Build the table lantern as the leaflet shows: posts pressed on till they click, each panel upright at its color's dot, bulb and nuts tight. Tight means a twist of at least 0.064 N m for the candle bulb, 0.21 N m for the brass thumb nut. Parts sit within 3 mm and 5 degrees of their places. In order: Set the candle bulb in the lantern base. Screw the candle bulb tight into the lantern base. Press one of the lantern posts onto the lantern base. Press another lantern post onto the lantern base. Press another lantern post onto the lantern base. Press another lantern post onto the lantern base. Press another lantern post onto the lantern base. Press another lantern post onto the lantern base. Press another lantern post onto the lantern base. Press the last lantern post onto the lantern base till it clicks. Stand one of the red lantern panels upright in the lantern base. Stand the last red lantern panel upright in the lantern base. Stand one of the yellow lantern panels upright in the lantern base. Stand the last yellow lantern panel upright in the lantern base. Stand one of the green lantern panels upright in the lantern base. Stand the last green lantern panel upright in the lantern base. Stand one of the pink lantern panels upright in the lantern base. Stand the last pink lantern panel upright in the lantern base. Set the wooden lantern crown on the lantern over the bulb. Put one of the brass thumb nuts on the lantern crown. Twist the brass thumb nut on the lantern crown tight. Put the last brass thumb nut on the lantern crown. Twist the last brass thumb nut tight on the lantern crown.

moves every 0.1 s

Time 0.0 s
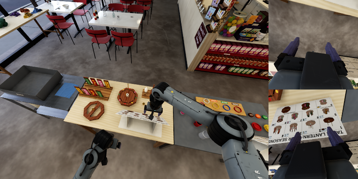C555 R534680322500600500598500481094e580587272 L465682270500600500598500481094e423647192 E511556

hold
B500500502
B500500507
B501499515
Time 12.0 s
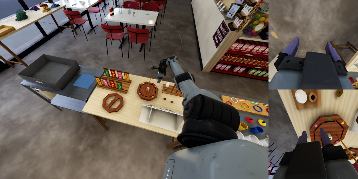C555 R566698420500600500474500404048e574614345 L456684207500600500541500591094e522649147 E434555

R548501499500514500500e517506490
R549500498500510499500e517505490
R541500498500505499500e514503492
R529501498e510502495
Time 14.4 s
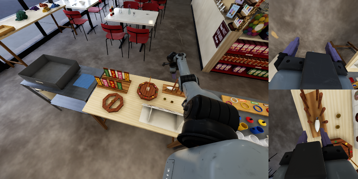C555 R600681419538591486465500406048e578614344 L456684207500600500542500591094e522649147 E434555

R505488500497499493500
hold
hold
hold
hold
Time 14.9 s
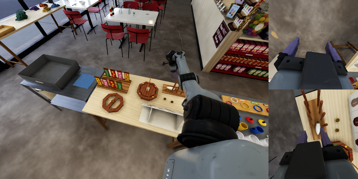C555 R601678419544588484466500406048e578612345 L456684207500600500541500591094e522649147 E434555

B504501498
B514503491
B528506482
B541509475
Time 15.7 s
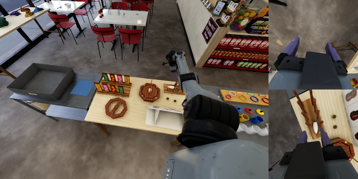C554 R599677417544588483465499406048e575612343 L453683206500600500542500591094e518648146 E434555

B543510473
B531507480
B517504489
hold
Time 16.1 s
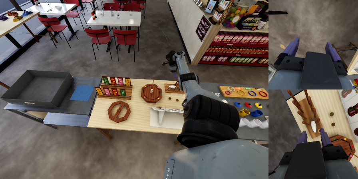C555 R599679418544589484466500406048e576614344 L453685206500600500542500591094e519650146 E434555

hold
hold
hold
hold
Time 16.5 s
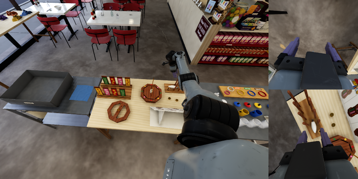C555 R599680417544588484466500406048e576614343 L454686204500600500541500591094e520651145 E434555

hold
hold
R500503500e500503500 L500503500e500503500
R500509500e500509500 L500509500e500509500
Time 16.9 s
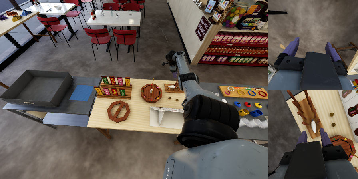C555 R600680418544588484466500406048e576614344 L454686206500600500542500591094e520650146 E434555

R500515500e500515500 L500515500e500515500
R500520500e500519500 L500520500e500519500
R500525500e500520500 L500525500e501520499
R500525500e500520500 L500525500e501520499
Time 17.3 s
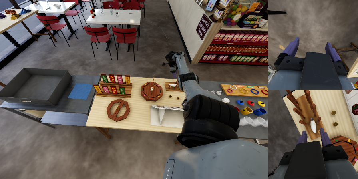C555 R604686421544588484467499406048e581618347 L460692208500600500541500591094e527655149 E434555

R500521500e500520500 L500521500e500520499
R500519500e500520500 L500519500e500520500
R500520500e500520500 L500520500e500520500
R500520500e500520500 L500520500e500520500
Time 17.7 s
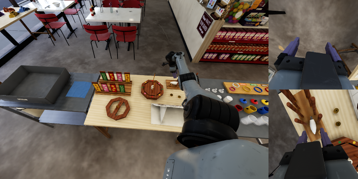C555 R599680419544588484467500406048e576612345 L456686206500600500541500591094e522648146 E434555

R500520500e500520500 L500519500e500520500
R500519500e500520500 L500519500e500520500
R500520500e500520500 L500520500e500520500
R500520500e500520500 L500520500e500520500
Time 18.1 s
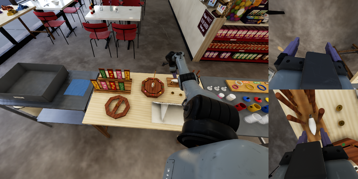C555 R599681418544588484466500406048e575612344 L454687206500600500541500591094e519649146 E434555

R500519500e500520500 L500519500e500520500
R500519500e500520500 L500519500e500520500
R500517500e500520500 L500517500e500520501
R500511500e500518500 L500511500e499518502
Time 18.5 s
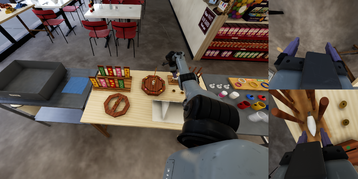C555 R597685420544588484467499406048e574617346 L453691207500600500541500591094e519654148 E434555

R500504500 L500504500
hold
hold
hold
hold
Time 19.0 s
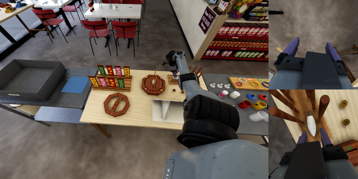C555 R602678418544588484466500406048e579613344 L457684205500600500541500591094e523649146 E434555

R506500500498499493500
R510499501496497488500
R507499501498498492500
R503499500500499497500
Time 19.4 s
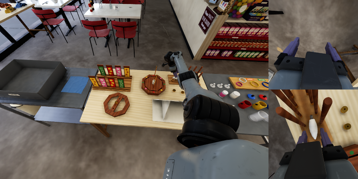C555 R605678418554582482468500405048e578611345 L457684205500600500541500591094e523649146 E434555

hold
R500501500
hold
hold
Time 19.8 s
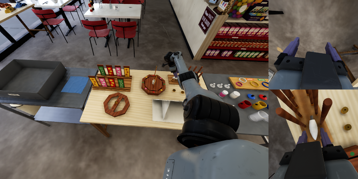C555 R605680420555582482469500405048e578613346 L458686207500600500541500591094e523651148 E434555

R503507499
R506515498
R507519497
R506518498
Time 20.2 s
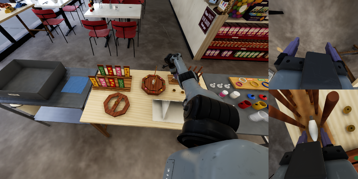C555 R607685419555582482469500405048e578613346 L458686207500600500541500591094e523651148 E434555

R505516499500500500500
R503513500
R501507500
hold
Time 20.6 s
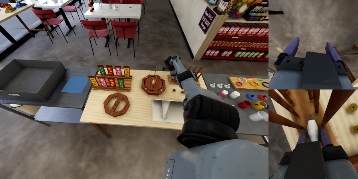C555 R609689417555582482469500405048e577611345 L457684205500600500541500591094e523649146 E434555

hold
R501501500500500500496
hold
hold
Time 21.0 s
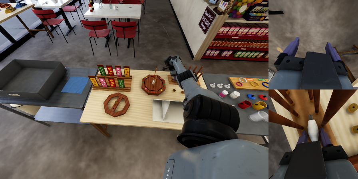C555 R609689417554582482469500405048e577611346 L457684205500600500541500591094e523649146 E434555

hold
R500501499500500500496
hold
R500501499500500500496
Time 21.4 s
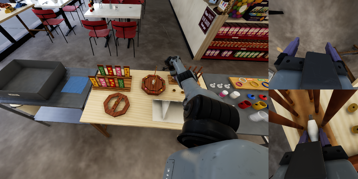C555 R609689417554582482469500405038e577611345 L457684205500600500541500591094e523649146 E434555

hold
R501501500500500500496
hold
R500501500500500500496
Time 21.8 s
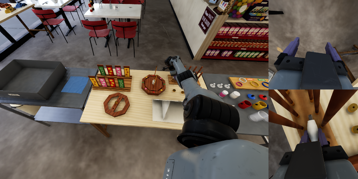C555 R609689417554582482469500405034e577611346 L457684205500600500541500591094e523649146 E434555

hold
R500501499
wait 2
R498493500 L498500500502500505500
R497484501 L497500500504500510500
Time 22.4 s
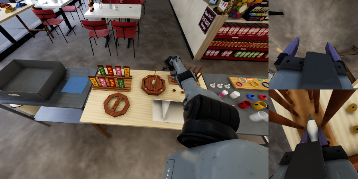C555 R608688417554582482469500405033e577611345 L457684205497600501541500591094e523649144 E434555

R496479501 L498500500505500511500
R495476502 L498500502505500510500
R495470503e502496502 L498499502503500506500
R496465502
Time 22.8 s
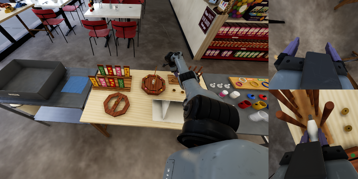C555 R606679419554582482469500405033e579613347 L456686207483598507541500591094e521648134 E434555

R500468501
R503478498
R502490497
hold
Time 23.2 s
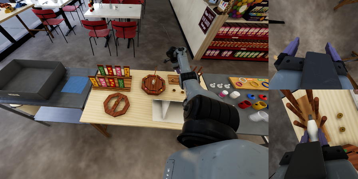C555 R607667417554582482469500405034e579611344 L456684206483598507541500591094e521646132 E434555

R500499500
hold
hold
hold
R500499500 L500499500
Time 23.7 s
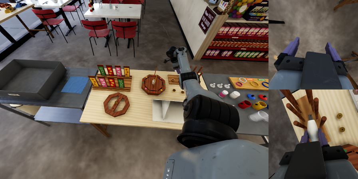C555 R607668419554582482469500405033e580613346 L456686207483598507541500591094e522648134 E434555

R500495500e500497499 L500495500e500495499
R500490500e500491499 L500490500e500489499
R500485500e500485499 L500485500e501483500
R500481500e500481500 L500481500e501480500
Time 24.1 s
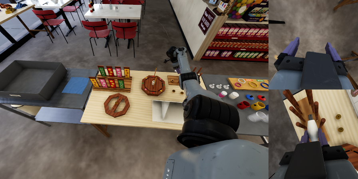C555 R601670420554582482469500405033e574615346 L451687208483598507541500591094e517649134 E434555

R500476500e500479500 L500476500e500479500
R500474501e499480500 L500474500e500480501
R500477501e500480500 L500477500e500480501
R500478500e500480500 L500479500e500480500
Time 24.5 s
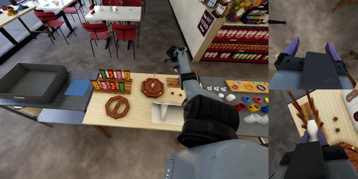C554 R609663414554582482468500405033e581610340 L457681203483598508542500591094e523644129 E434555

R500480499e500480500 L500481500e500480500
R500481500e500480500 L500481500e500480500
R500480500e500480500 L500480500e500480500
R500480500e500479500 L500480500e500480499
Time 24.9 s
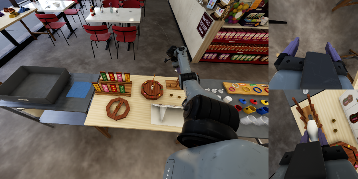C555 R604663419554582482469500405033e577611346 L454681207483598507541500591094e520645134 E434555

R500480500e500480500 L500480500e500480499
R500479500e500480500 L500480500e500480500
R500479500e500480500 L500479500e501480500
R500481500e500480500 L500481500e500480500
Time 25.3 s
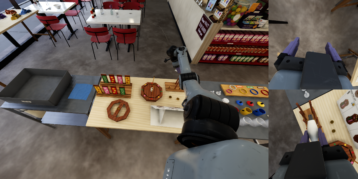C555 R609671416554582482468500405033e581619343 L457689205483598508542500591094e522652132 E434555

R500482500e500480500 L500482500e500480499
R500480500e500480500 L500480500e500480500
R500479500e500480500 L500479500e500480500
R500480500e500480500 L500480500e500480500
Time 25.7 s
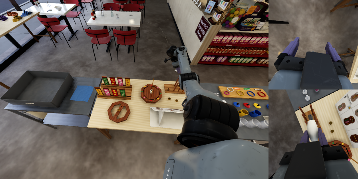C555 R607666420554582482469500405033e579614347 L457684208483598507541500591094e523647135 E434555

R500480500e500480500 L500480500e500480500
R500481500e500480500 L500481500e500480500
R500483500e500479500 L500483500e500479499
R500487500e500480500 L500488500e500480498
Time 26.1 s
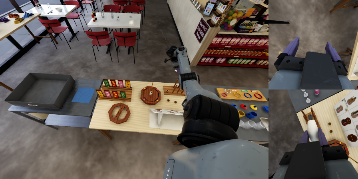C555 R607666417554582482469500405033e579613343 L457684204483598507541500591094e522647131 E434555

R500493500e500488500 L500493500e500488498
Le501496499
hold
hold
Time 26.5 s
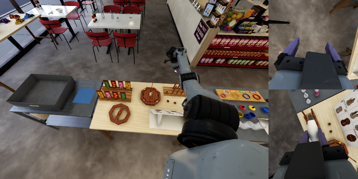C555 R601668418555582483470500405033e575613344 L453686204483598507540500592094e520647132 E434555

B499500500
B494498503
R500499500 B482495510
B468491518
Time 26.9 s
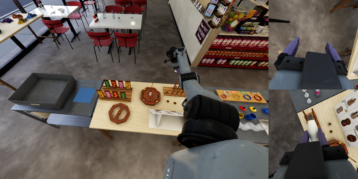C555 R605669416554582482469500405033e578614342 L455687204483598507541500591094e520648131 E434555

B457488525
B449485529
B445484531
B446484531
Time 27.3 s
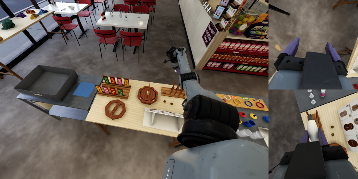C555 R606667417554582482468500405033e576612344 L454685206483598508542500591094e515646134 E434555

B451485528
B460488523
B472492516
B486496508
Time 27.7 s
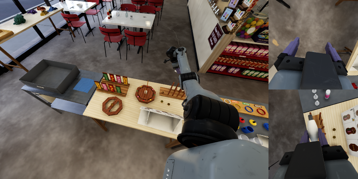C555 R606667418554582482469500405033e578612345 L456685206483598507541500591094e520646133 E434555

hold
hold
hold
hold
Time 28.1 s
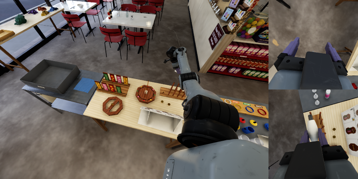C555 R606667418554582482469500405033e578612344 L454685207483598507541500591094e520646133 E434555

hold
hold
R497510499501500503500
R493521499503501507500
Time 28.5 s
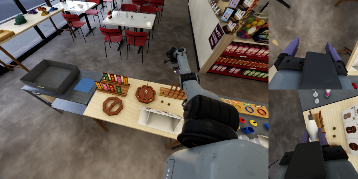C555 R604670418551584483468500405033e578613344 L454685207483598508541500591094e520646133 E434555

R490527498504502512500
R487528499505502516500
R485527500506502518500
R483527500507502518500
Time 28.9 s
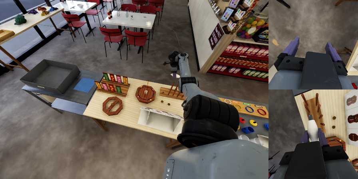C555 R598682418529595489465500406033e578617341 L454685207483598507541500591094e520646133 E434555

R481525500507502517500
R479524499507502517500
R477522500507502517500
R476521500507502517500
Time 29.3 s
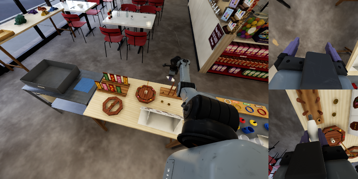C555 R589693417503600499462500407033e577624336 L454685206483598507541500591094e520646133 E434555

R475519500507502518500
R474517499507502518500
R472514498508502517500
R471512497508502517500
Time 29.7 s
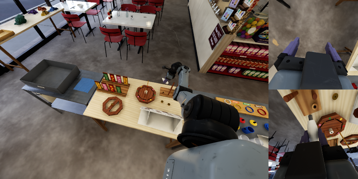C555 R577700417476597511459500409033e573630332 L454685207483598507541500591094e520646133 E434555

R471510496507502517500
R471508496507502517500
R470507495508502517500
R470506493508502517500
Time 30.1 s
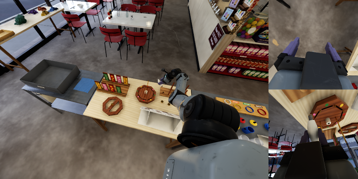C555 R564704415453585523456500410033e567635327 L454685207483598507541500591094e520646133 E434555

R471504491508502517500
R472503491508502517500
R472503489509502517500
R473503488509502517500
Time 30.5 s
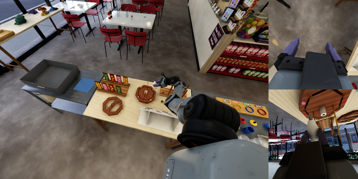C555 R551705410434567535453500412033e561640323 L454685207483598507541500591094e520646133 E434555

R474503486508502517500
R475503486508502516500
R476506486507501514500
R477508487506501511500
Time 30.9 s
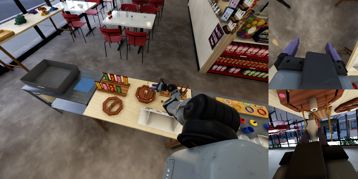C555 R540707404422546543451500413033e559643319 L454685207483598507541500591094e520646133 E434555

R480508494
R482509502501500501500
R484508507
R487507508500500500500
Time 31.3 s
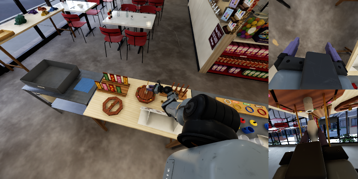C555 R532711405421542544451500413033e557643318 L454685207483598507541500591094e520646133 E434555

R492505504
hold
R501500500
hold
hold
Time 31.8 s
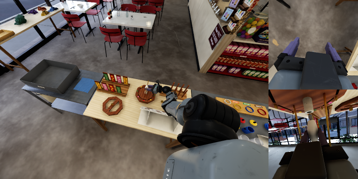C555 R531712406421542544451500413033e557643318 L454685207483598507541500591094e520646133 E434555

R501501501
R501502501
R501505501
R500508500
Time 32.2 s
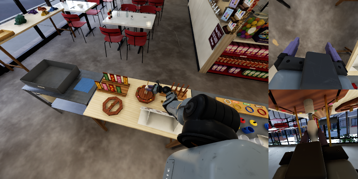C555 R531713406421542544451500413033e559642319 L454685207483598507541500591094e520646133 E434555

R500509500
R501508500
R501505501
hold
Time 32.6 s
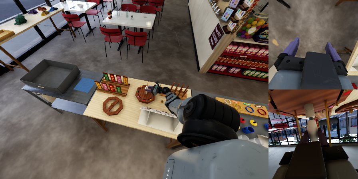C555 R531716406421542544451500413034e562641321 L454685207483598507541500591094e520646133 E434555

hold
R501501500500501500514
hold
hold
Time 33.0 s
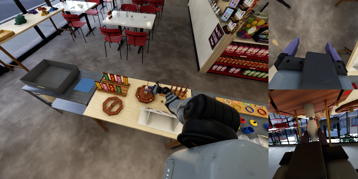C555 R531716406421542545450500413039e562641321 L454685207483598507541500591094e520646133 E434555

hold
hold
hold
hold
hold
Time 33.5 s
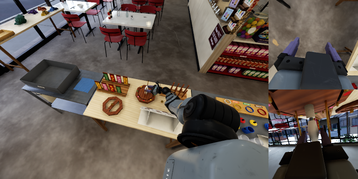C555 R531716406421542545450500413048e562641321 L454685207483598507541500591094e520646133 E434555

R507494497
R514489493
R517487490499499498500
R517486490498498496500
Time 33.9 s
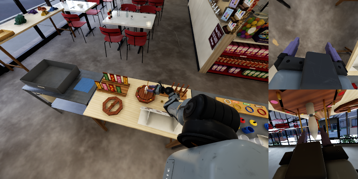C555 R537711403422544544451500413048e560643317 L454685206483598507541500591094e520646133 E434555

R514489493496495492500
R510493496494493488500
R505494501493492486500
R501495504493492485500
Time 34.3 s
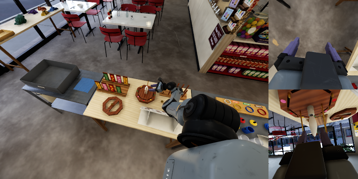C555 R541708402428562531460500408048e558643317 L454685207483598507541500591094e520646133 E434555

R499494505494492484500
R498494504494492484500
R497494503495493485500e483496508
R497493503496493485500e476496506
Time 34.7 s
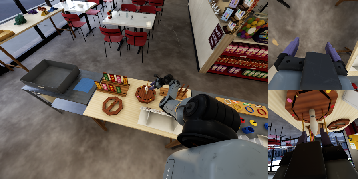C555 R540705404442580518471500404048e553642321 L455685207483598507541500591094e520646133 E434555

R495493501496492484500e477497503
R496493500496492483500e480499500
R496493499496492483500e486501497
R495493500497493484500
